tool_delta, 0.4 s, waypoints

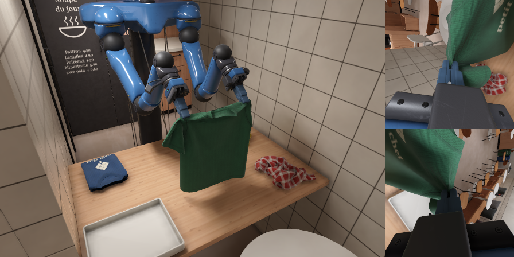R -24 397 742, 36 64 -67, 31 -76 -57, 4. L 205 396 865, 36 64 -67, -30 77 57, 4. Base. Camera 829, 1 52 86, 100 -1 0

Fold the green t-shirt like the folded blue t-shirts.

R500500500500500500496 L500500500500500500496 B500500500
